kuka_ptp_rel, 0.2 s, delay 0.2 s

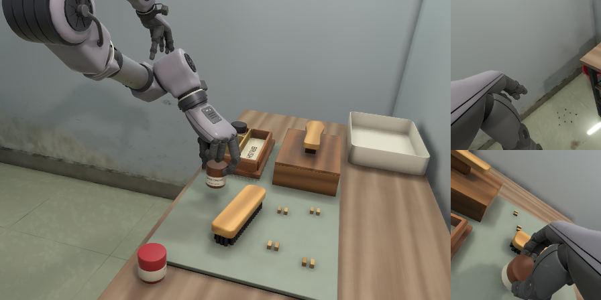R joints -26 2 89 -36 -75 115, 191 -392 90, 0 0 -100, -18 -98 0, 39, tips 14 18 124, 23 73 125, 5 73 125, -11 40 61, -27 38 55. L joints 29 -17 56 158 50 -168, 623 -12 218, 0 0 -100, -100 0 0, 96, tips 15 12 123, 26 -105 124, 5 -106 125, -16 -106 122, -40 -102 103. Torso joints 739. Base. Camera -520 -649 479, 86 29 -42, 35 -93 7

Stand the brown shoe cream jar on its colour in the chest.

R: PTP_REL {A1 -0.33, A2 0.12, A3 1.03, A4 0.19, A5 -0.59, A6 -0.40}
R: GRIP(24.5)
R: SET_thumb({thumb_x 0.4, thumb_y 1.0, thumb_z -0.9})
R: SET_ring({ring_x 0.0, ring_y 1.0, ring_z -1.4})
R: SET_little({little_x 0.0, little_y 1.0, little_z -1.8})
L: PTP_REL {A1 -0.05, A2 -0.02, A3 0.04, A4 -0.01, A5 0.01, A6 -0.01}
